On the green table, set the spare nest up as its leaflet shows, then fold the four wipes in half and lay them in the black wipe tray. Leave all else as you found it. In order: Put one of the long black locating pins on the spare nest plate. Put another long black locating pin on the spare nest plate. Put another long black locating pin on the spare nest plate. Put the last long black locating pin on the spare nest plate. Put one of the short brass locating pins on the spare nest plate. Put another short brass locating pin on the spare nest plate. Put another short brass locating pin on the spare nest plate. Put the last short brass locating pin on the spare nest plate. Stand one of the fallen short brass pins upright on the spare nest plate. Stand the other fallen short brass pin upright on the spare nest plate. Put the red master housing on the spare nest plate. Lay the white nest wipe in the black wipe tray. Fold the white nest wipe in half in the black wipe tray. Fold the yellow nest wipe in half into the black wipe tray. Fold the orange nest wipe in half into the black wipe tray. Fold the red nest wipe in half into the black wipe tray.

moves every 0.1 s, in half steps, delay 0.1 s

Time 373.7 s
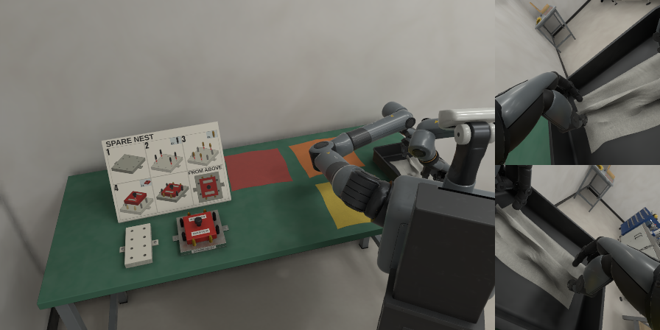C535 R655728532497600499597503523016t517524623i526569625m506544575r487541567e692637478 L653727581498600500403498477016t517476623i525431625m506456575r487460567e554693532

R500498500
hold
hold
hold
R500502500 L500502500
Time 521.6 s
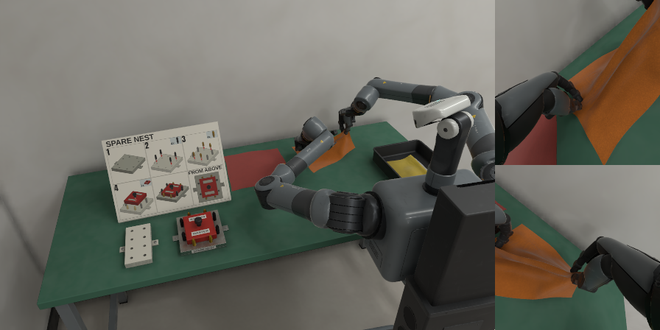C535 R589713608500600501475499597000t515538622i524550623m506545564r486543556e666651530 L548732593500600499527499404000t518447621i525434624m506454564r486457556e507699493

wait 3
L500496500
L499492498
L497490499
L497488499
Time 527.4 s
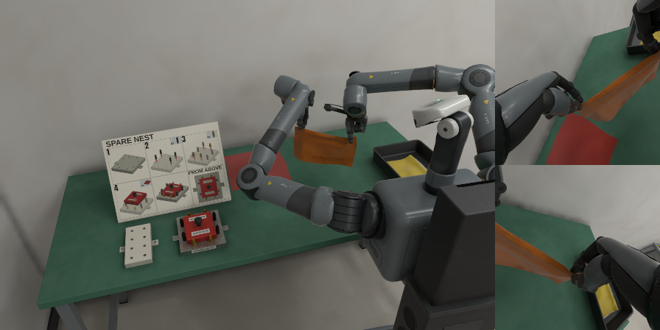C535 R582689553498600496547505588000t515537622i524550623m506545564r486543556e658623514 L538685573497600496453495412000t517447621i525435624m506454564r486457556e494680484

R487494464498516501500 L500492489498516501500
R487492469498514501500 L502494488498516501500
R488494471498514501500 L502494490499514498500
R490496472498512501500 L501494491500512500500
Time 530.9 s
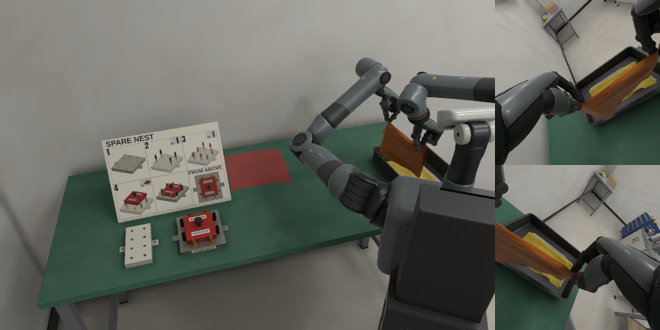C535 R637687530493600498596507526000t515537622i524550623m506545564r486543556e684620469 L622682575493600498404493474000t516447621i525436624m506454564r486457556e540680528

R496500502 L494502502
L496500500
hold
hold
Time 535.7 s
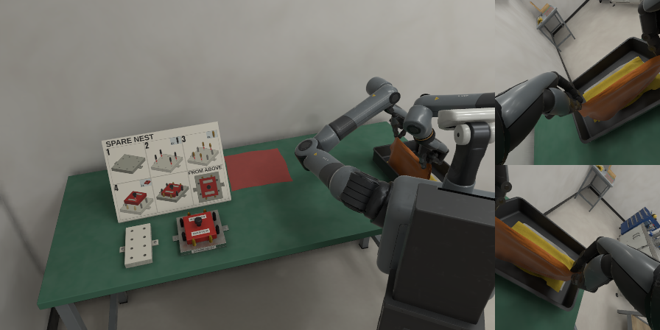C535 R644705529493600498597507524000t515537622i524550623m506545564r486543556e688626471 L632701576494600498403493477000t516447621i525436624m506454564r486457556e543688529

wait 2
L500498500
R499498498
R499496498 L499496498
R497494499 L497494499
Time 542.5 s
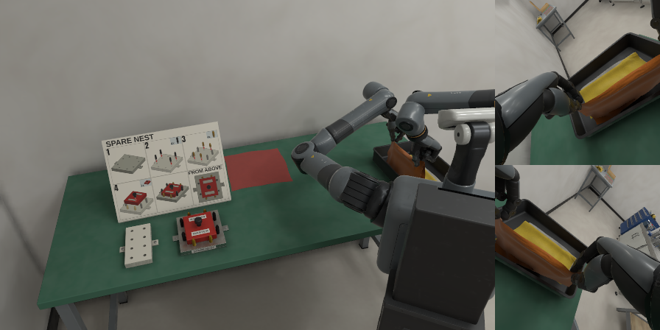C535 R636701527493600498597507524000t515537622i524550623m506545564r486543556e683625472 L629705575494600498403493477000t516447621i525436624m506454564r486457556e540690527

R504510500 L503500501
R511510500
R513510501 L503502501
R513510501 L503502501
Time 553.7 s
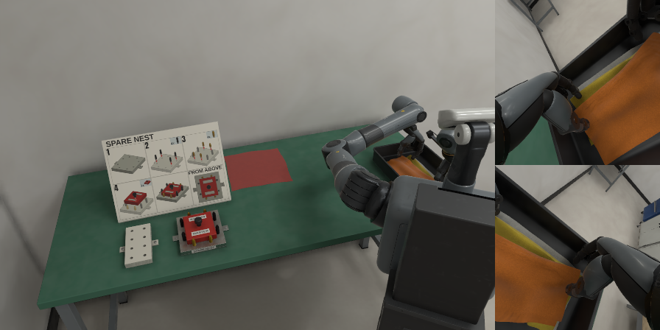C535 R667729534472596493593529523029t516515624i526577625m506544575r487540567e710640469 L649728581472596493407471478029t517485624i526423625m506456575r487460566e567692533

hold
R500498500500500500500
hold
hold
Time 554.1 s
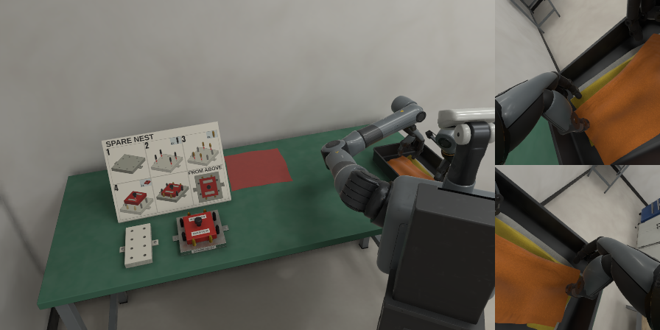C535 R667728534473596493593528523029t516515624i526577625m506544575r487540567e709639469 L649728581473596493407472478029t517485624i526423625m506456575r487460566e566693533

R499498498501500497500 L499496498501500497500
R499494498 L499494498
R500488500500500496500 L498490501500500496500
R500484500501500493500 L498486501501500493500
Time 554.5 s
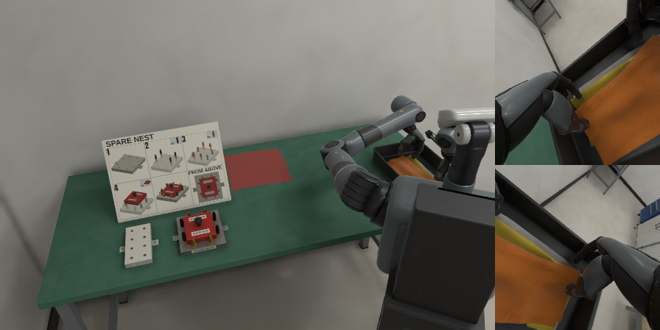C535 R667727534475597494594526523029t516515624i526577625m506544575r487540567e708638469 L649726580475597494406474478029t517485624i526423625m506456575r487460566e565693533

R500480500502500490500 L498482501502500490500
R499478498502500490500 L498478501502500490500
R497476499502500490500 L499476498502500490500
R500476500504500490500 L499476498504500490500
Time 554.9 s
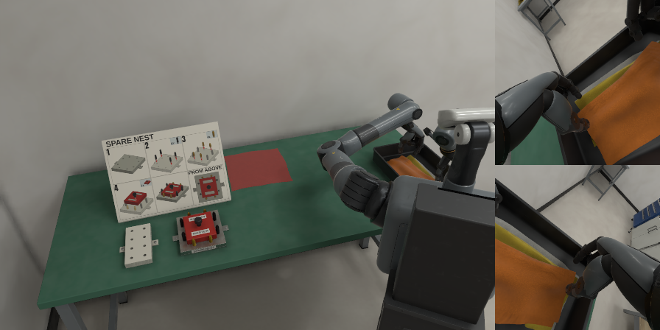C535 R667723534481598495595519523029t516515624i526577625m506544575r487540567e706636469 L649723581481598495405481477029t517485624i526423625m506456575r487460566e563693533

R500476500504500490500 L500478500503500488500
R499478498502500488500 L500480500502500488500
R498478501502500490500 L500480500501500491500
R500482500501500493500 L500484500501500493500
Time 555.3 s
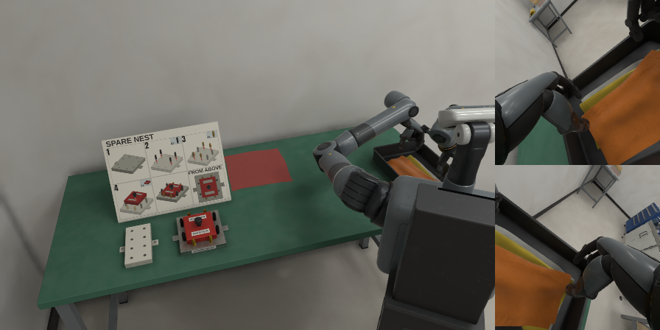C535 R667718534489599498597511524029t516515624i526577625m506544575r487540567e703633469 L649718581489599497403489477029t517485624i526423625m506456575r487460566e559693532

R500488500500500494500 L500488500502500495500
R500492500500500496500 L500492500
hold
L500500500499500498500
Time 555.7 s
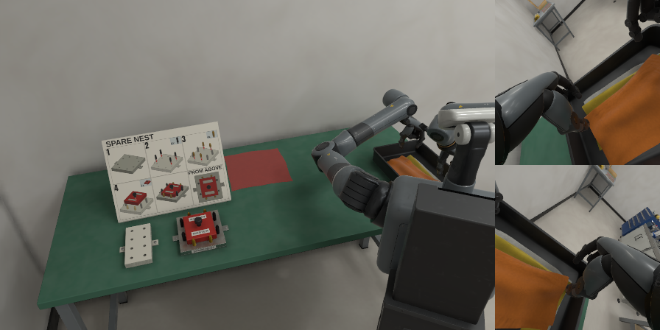C535 R667715534493600498597507524029t516515624i526577625m506544575r487540567e701631469 L649715581493600498403492477029t517485624i526423625m506456575r487460566e558693532

hold
hold
R499498503 L498496501
R500494504 L499492503
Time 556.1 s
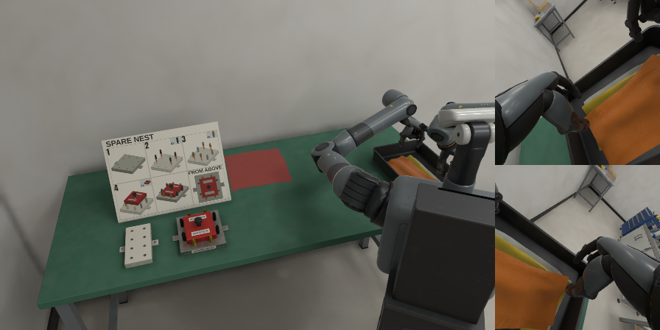C535 R667716534493600498597507524029t516515624i526577625m506544575r487540567e701631469 L650716581493600498403493477029t517485624i526423625m506456575r487460566e558694532

R498486505 L498486505
R498482510 L499482507
R497478514 L497478512502498499500
R497476519502498499500 L495476515502496499500
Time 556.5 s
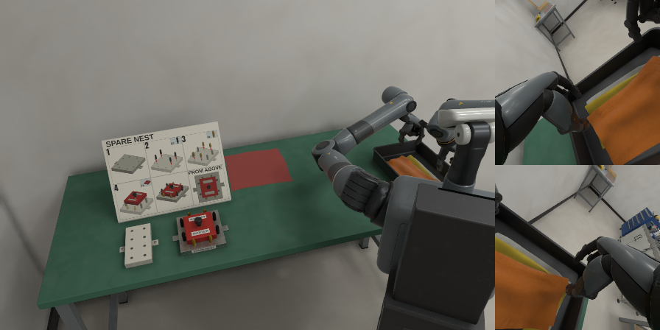C535 R667712536493600498597507524029t516515624i526577625m506544575r487540567e701631469 L649712582493600498403493477029t517485624i526423625m506456575r487460566e558692532

R501480523504494500500 L493478518503494501500
R503484527505490502500e498494496 L491484519504490500500
R507490532505486502500 L490490522506486500500
R508496534507482501500 L486496523508484499500
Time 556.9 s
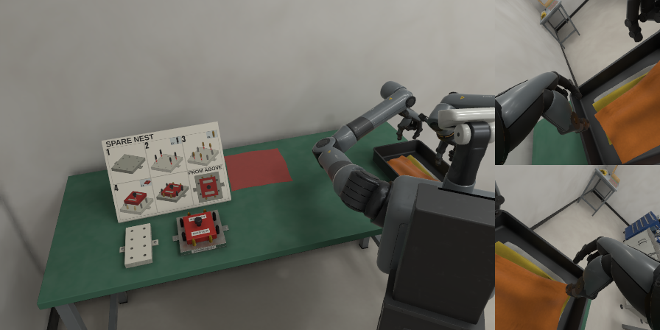C535 R667708542492600501595507531029t516515624i526577625m506544575r487540567e700630468 L647708587494600501405494469029t517485624i526423625m506456575r487460566e558690533

R508498535509482501500 L484498524509482501500
R509496537509482501500 L484498524509482501500
R509498537508482503500 L486498523509482501500
R510498535508482503500 L488498523509482501500
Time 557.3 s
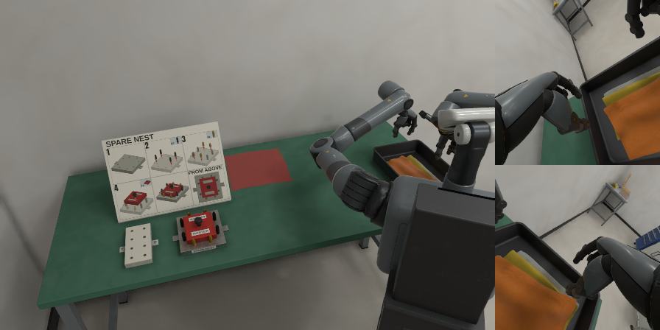C535 R669708551491599505590506544029t516515624i526577625m506544575r487540567e702631469 L644708593493600507410497456029t517485624i526423625m506456575r487460566e556690532

R511498537508482503500 L488498523509482501500e491496499
R509496537508482503500 L486498523510480502500e491494499
R507498538508482503500 L486496523510480502500e496496500
R507498538508482503500 L488496523509482501500e498496501
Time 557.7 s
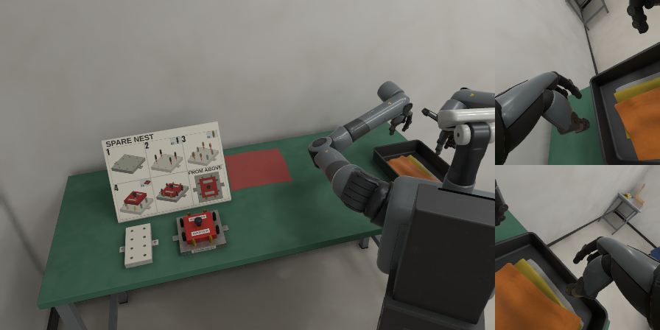C535 R671707559487599509582505556029t516515624i526577625m506544575r487540567e705634469 L641707598491599512418499443029t517485624i526423625m506456575r487460566e555689532

R507498538509482505500 L490498522509482501500
R507498538507482506500 L490498522508482503500
R508498535506482504500 L489498520508482503500
R508498534506484504500 L490496517508484503500
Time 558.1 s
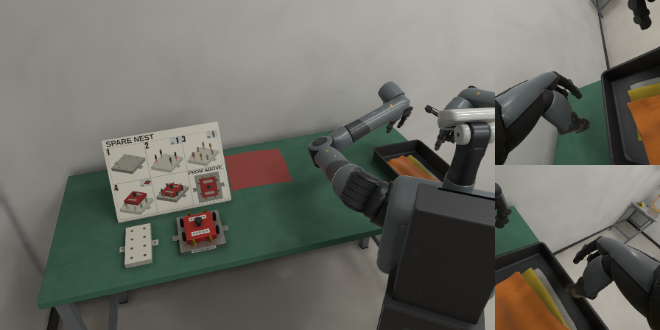C535 R672707567483598512575505566029t516515624i526577625m506544575r487540567e706637469 L639707603488598516425502434029t517485624i526423625m506456575r487460566e555689532

R506498530506488504500 L492496517508486503500
R504498524506490504500 L495498513505488502500
R502498521503490503500 L496500510503490503500
R503498516503492501500 L495500509503492501500
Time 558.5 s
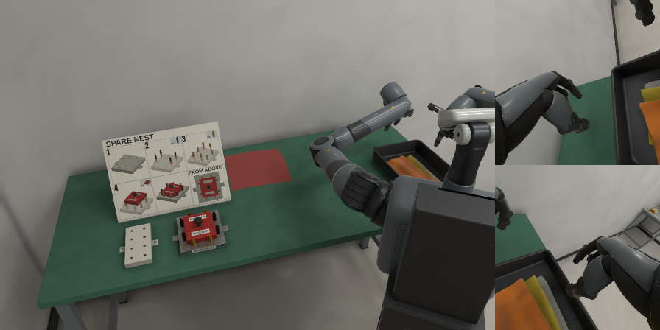C535 R674706574479597513567504574029t516515624i526577625m506544575r487540567e708641471 L637706606484597519433504426029t517485624i526423625m506456575r487460566e556688533

R502500510503496501500 L498498505503496501500
R500500506503498501500 L497500503503498501500
R501500502501498502500
R500500500
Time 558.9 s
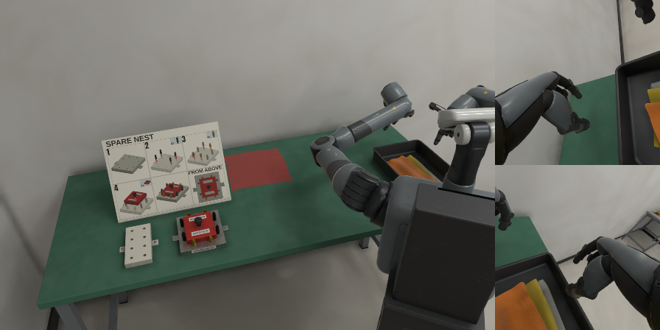C535 R674706575478597514565504576029t516515624i526577625m506544575r487540567e708642471 L636706607483596520435504424029t517485624i526423625m506456575r487460566e556688533

hold
hold
B500500501
B501500506
B502500515
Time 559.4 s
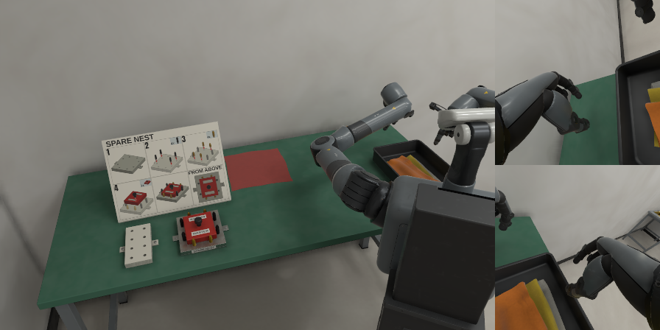C535 R674706575478596514565504576029t516515624i526577625m506544575r487540567e709643471 L636706608483596520435504424029t517485624i526423625m506456575r487460566e556688533

L500500500 B504500526
R496500502 L496500502 B506500537
B507500546
R496500502 L496500500 B508500554
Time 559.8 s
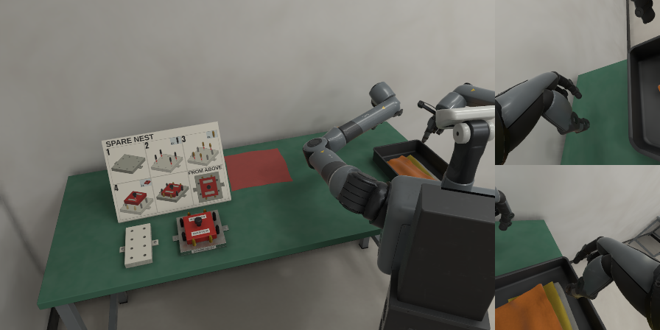C535 R661706582476596512558504581029t516515624i526577625m506544575r487540567e706642479 L621706611481596519441504419029t517485624i526423625m506456575r487460566e549688530

L497500499499498498500 B509501561
B510501568
L497500499500500500500 B511501573
R496500500 B512501576
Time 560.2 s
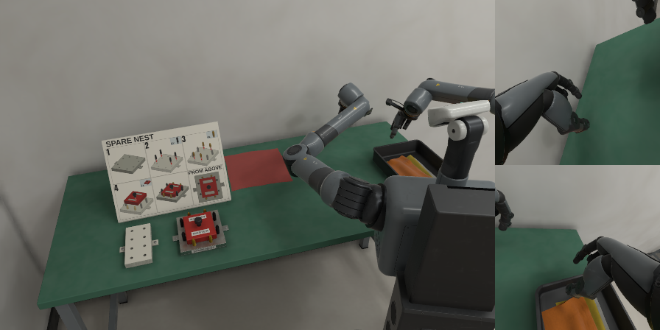C535 R625706594474596507539504592029t516515624i526577625m506544575r487540567e690643505 L580706613478597514461504408029t517485624i526423625m506456575r487460566e526688518

B512501578
B512501580
B512501580
B512501578
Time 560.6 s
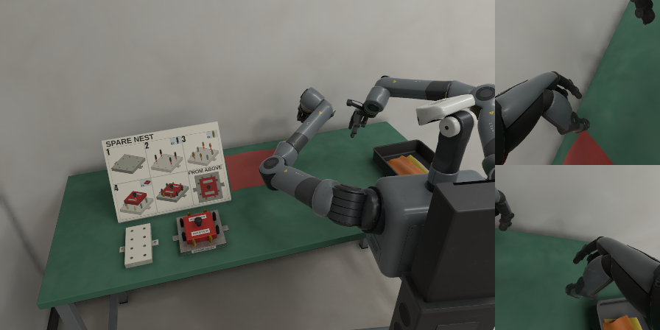C535 R585706597474596500516504599029t516515624i526577625m506544575r487540567e669643527 L536706605475597508484504401029t517485624i526423625m506456575r487460566e507688500

B511501574
B511501570
R502498499 B510501564
B509501556
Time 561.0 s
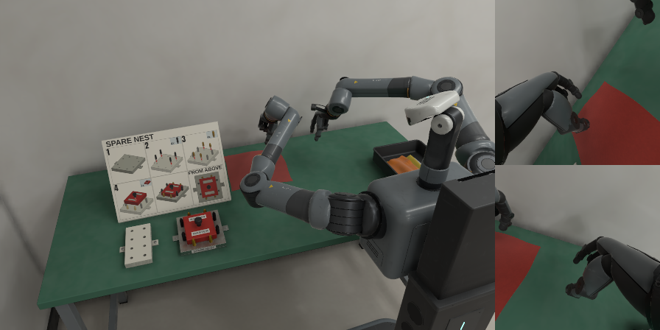C535 R552706593474596495497504600029t516515624i526577625m506544575r487540567e651643539 L503706591474597503504504400029t517485624i526423625m506456575r487460566e496688485

R503500501 B507501547
L503498501 B506501538
R504498500 B504501529
R504498500 B503501520
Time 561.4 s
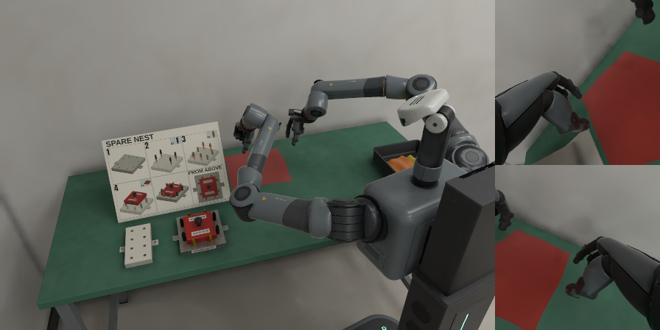C535 R530706586475596492483504598029t516515624i526577625m506544575r487540567e634643547 L481706578474597500517504402029t517485624i526423625m506456575r487460566e489688470

L503500501 B502500509
R503500501 L505500502
hold
R503500501
